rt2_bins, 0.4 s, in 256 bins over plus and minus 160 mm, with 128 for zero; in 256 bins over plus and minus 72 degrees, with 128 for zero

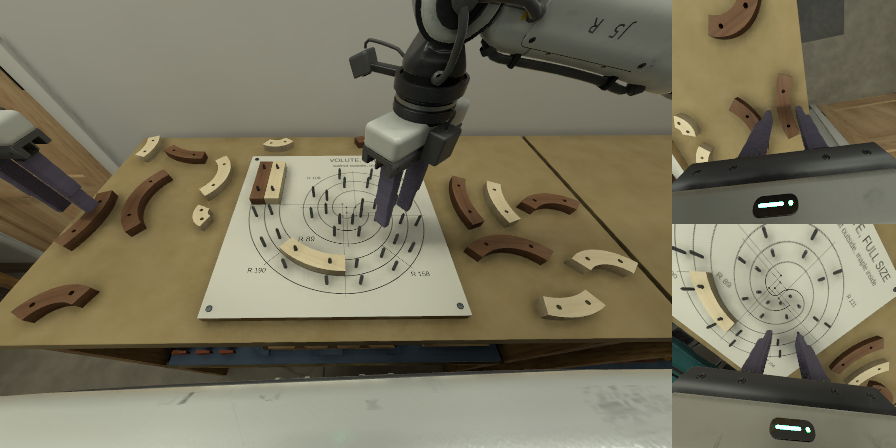R 387 -109 80, -1 -2 -100, 60 -80 1, 44. L 446 481 53, 0 0 -100, 6 100 0, 44. Base. Head -2 53. Camera 144 -3 367, 60 -2 -80, -4 -100 0

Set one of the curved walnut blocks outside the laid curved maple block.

0 165 49 128 129 127 87 168 128 128 128 128 128 128 168 128 128 128 128 128
